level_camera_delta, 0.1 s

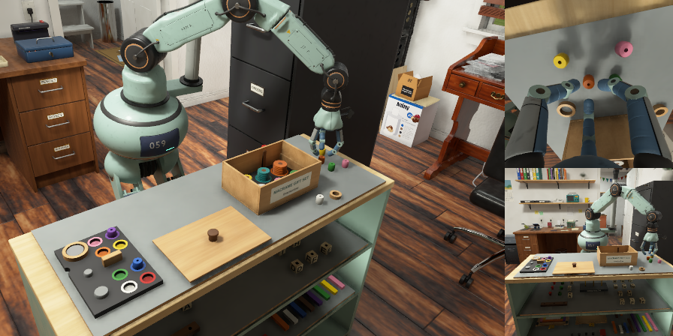R 274 647 1207, 0 100 0, 1 0 -100, 32, tips 0 -24 146, 21 12 146, -21 12 147. Base. Camera 1506, 3 52 85, 100 -6 0

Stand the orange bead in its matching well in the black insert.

R500502500500499499499t500500500i500500500m500500499 B500500500
